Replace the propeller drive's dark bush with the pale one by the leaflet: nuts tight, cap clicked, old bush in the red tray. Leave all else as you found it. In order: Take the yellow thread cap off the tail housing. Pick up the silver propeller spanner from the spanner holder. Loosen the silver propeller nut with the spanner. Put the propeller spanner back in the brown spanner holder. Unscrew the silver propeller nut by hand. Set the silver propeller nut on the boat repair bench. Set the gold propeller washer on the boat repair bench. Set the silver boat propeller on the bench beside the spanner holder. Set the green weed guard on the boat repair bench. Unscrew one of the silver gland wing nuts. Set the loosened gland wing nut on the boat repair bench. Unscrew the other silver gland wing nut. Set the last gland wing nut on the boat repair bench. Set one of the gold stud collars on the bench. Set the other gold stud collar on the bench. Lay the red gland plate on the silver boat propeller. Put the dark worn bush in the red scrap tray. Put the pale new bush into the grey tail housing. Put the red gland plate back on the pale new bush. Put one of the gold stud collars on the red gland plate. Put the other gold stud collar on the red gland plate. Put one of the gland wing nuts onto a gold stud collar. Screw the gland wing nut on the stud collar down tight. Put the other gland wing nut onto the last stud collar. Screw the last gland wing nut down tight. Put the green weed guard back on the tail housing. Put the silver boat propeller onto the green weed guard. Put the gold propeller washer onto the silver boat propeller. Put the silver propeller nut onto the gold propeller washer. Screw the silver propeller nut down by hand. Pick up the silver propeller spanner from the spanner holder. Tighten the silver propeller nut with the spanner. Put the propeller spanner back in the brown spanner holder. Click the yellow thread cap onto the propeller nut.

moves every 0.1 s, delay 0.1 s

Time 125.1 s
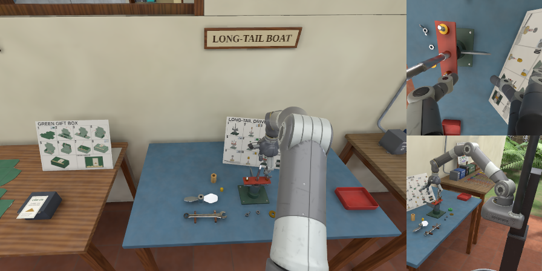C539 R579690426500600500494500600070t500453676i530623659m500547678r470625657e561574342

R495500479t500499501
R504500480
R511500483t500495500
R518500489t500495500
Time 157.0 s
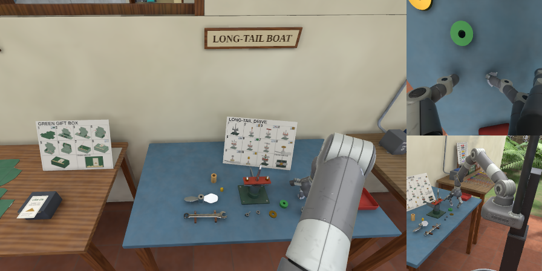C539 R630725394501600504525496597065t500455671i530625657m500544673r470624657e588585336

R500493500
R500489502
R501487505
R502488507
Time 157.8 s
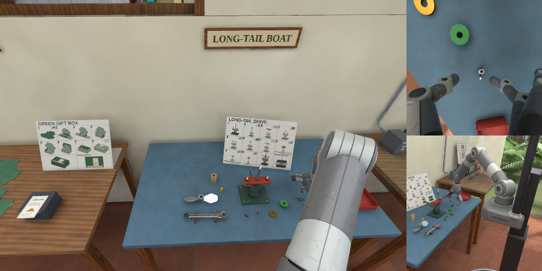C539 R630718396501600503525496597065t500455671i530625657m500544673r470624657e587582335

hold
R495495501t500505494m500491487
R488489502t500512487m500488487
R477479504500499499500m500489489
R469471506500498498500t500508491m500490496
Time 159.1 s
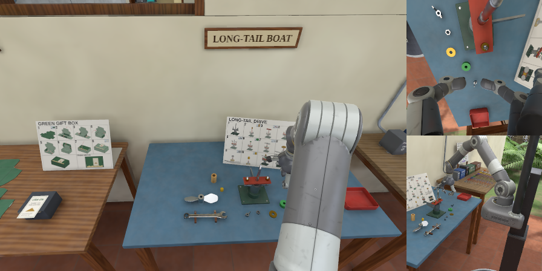C539 R596686402507600504515495599028t500472658i530624657m500523660r470624657e560556328

R461465507499495498500t500501499i500498502m500496499r500498502
R462465507500495498500t500501500i500500499m500499500r500500501
R463467507500496498500t500503500i500499501m500497499r500498502
R465471507499496498500t500503501i500501499m500502501r500502499
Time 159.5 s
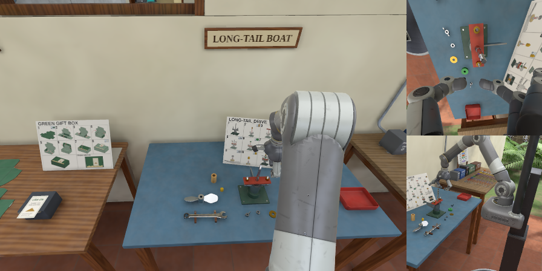C539 R579670405510599505507494600023t500473657i530624658m500520659r470623658e550548321

R468479506499497499500i500504496
R472488505500497499500i500504496
R475498505500497499500
R478508505500498499500i500504496m500501500
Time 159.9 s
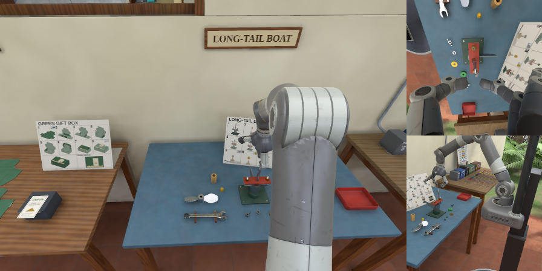C539 R565661407512599506502494600022t500476658i530622659m500521660r470624657e543545318

R483520504500498499500
R488529502500498499500
R493539501500497499500
R496546500501497499500
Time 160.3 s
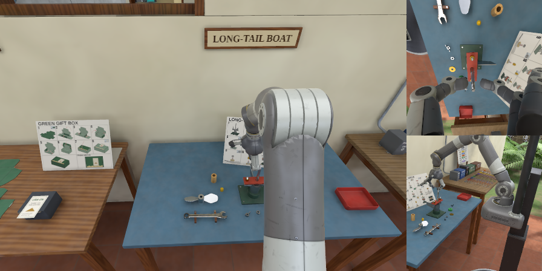C539 R557669409514599506499494600023t500476658i530622659m500522660r470625657e539548322

R498547500501497499500i500504496
R500543500501497499500
R500534499
R500525499i500503497
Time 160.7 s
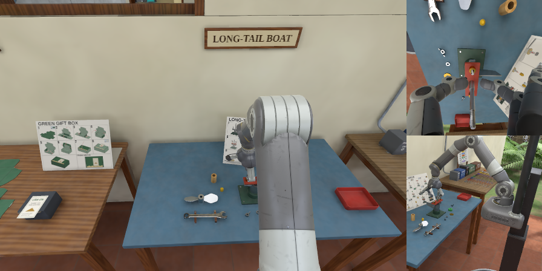C539 R556688409515599507494494600023t500476658i530622659m500522660r470625657e538555330

R500516499
R500509499
R500504500i500503497
hold
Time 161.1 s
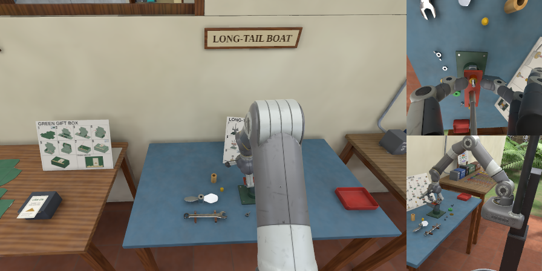C539 R556696409515599507494493600023t500476658i530621660m500522660r470625657e538559334

R501500500
hold
R500500500i500503497
hold
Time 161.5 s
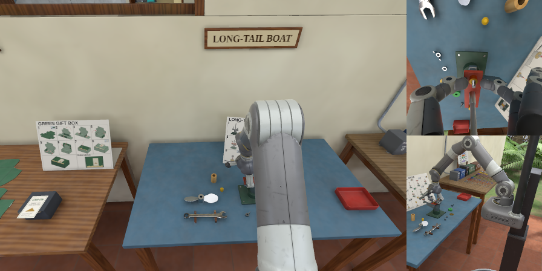C539 R556697409515599508494493600023t500476658i530621661m500522660r470625657e538559334

hold
Ri500503497
Rt500504500i500505495m500496500
Rt500505500m500495500
Rm500495500
Rt500504500m500495500
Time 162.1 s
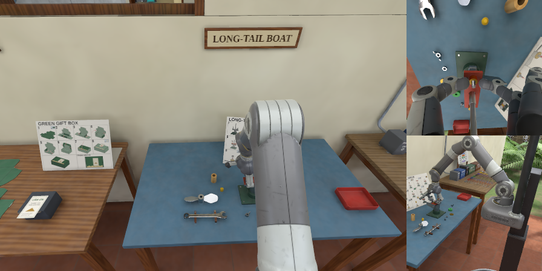C539 R556697409515599508494493600016t500479658i530619662m500519660r470625657e538559334

Rt500503500m500495500
Rt500498500m500495500
Rt500500499m500499499
Rt500502498i500503497m500496498r500496503
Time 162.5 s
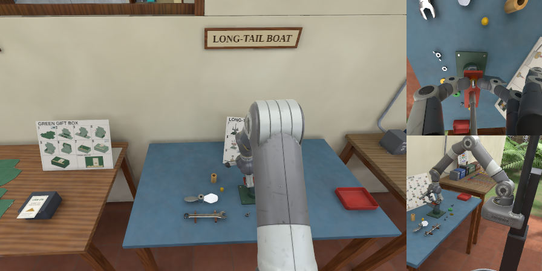C539 R556697409515599508494493600011t500481659i530619662m500515661r470625657e538559334

Ri500499500m500497498r500493506
R500497500t500504498i500497502m500496498r500493506
R500493500i500498502r500492506
R500484500i500499501m500495498r500492506
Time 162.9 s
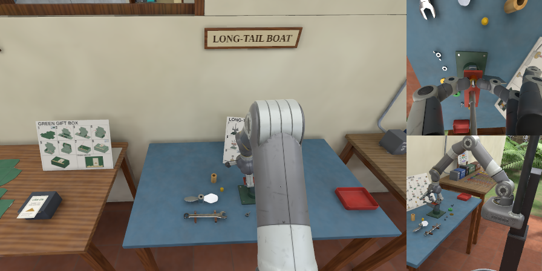C539 R556696409515599508494493600011t500481658i530613667m500514660r470618662e538559334

R500477499i500499501r500492506
R498475500t500504498i500498501r500492505
R495480500i500497502m500494497r500492505
R488494500i500497502r500492505
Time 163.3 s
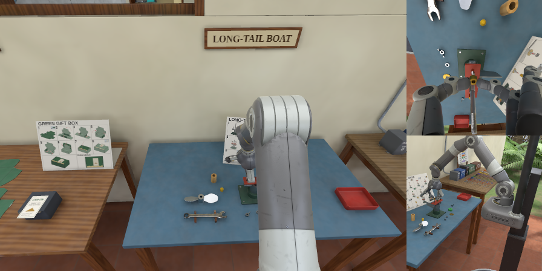C539 R556688409515599508494493600011t500481658i530611668m500514660r470610668e538555330

R480509499i500495503r500492505
R475523499i500496502r500492504
R474532499
R478540499i500496502r500496502
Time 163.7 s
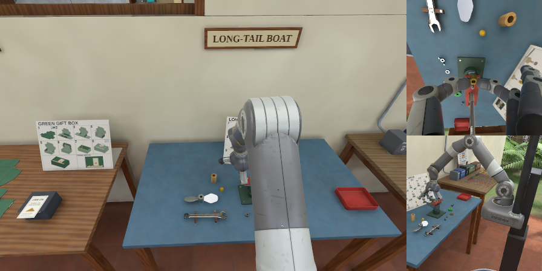C539 R547692408515599507494494600010t500481658i530605672m500514660r470599674e534556330

R484544499i500495503r500496501
R489547499i500494503r500497501
R493547500
R496542499
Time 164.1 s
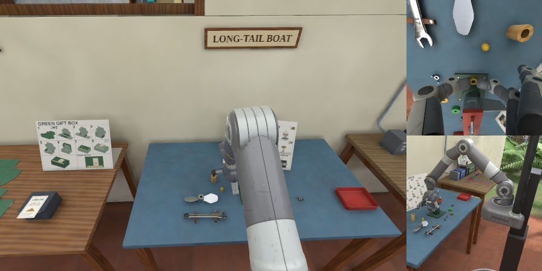C539 R540712408515599507494494600010t500481658i530600674m500514660r470594676e529566339

R498534499i500497501
R500525499
R500518500i500496501
R500511501
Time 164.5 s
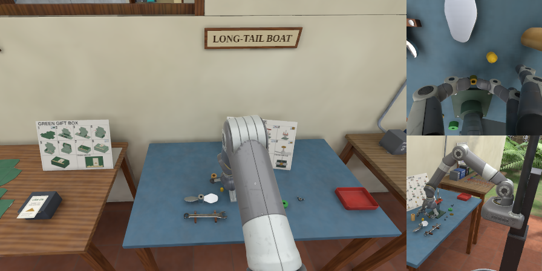C539 R539726408515599507494494600010t500481658i530596676m500514660r470594676e527577345

R500506500
R501503499
hold
R500502500
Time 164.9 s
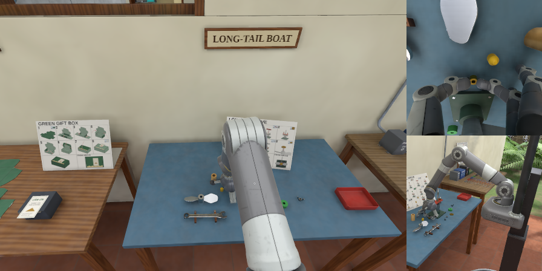C539 R539728408515599509494492600010t500481658i530596675m500514660r470594676e527579346

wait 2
Rt500502499i500499501m500497498
R500501499t500499500i500501500m500499500
R500500499t500498500i500500499m500502500
R500499500t500497500i500499500m500503500
R500494500t500496500i500499500m500505500
